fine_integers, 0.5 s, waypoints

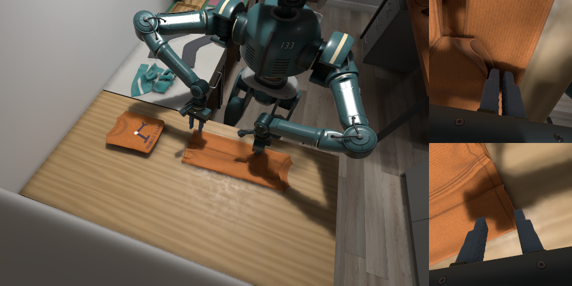R 384 -170 853, 27 1 -96, 1 -100 -1, 36. L 313 123 811, -2 7 -100, -97 -22 0, 6. Base. Camera 816 183 1673, -43 -25 -87, -52 86 1
38403,-16973,85322,-31008,-68,-4319,3647,31329,12318,81112,-24176,19281,915,586,0,0,0

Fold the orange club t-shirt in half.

37728,-17175,85032,-30797,-2004,-4617,3647,30604,10754,83836,-23950,18919,1595,793,-9,-1,0
